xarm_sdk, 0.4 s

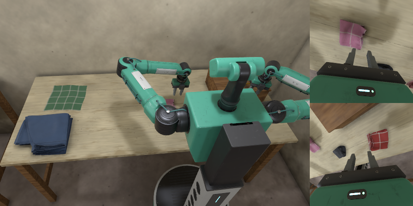R 348 -348 251, 4 17 -98, -30 -94 -18, 39. L 501 82 140, 0 9 -100, 5 -99 -9, 36. Base. Camera -503 401 1169, 67 -11 -74, -12 -99 3
right.set_servo_cartesian([347.8, -347.9, 251.4, -169.8, 0.5, -17.5])
right.set_gripper_position(301)
left.set_servo_cartesian([500.8, 82.2, 140.4, -174.6, 0.0, 2.8])
left.set_gripper_position(279)
base.move(0.0, 0.0, 0.0)

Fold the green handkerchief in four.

right.set_servo_cartesian([347.9, -348.0, 251.3, -169.9, 0.5, -17.5])
left.set_servo_cartesian([488.3, 128.6, 177.9, -178.7, 0.2, 2.8])
base.move(0.1, 0.2, 0.0)
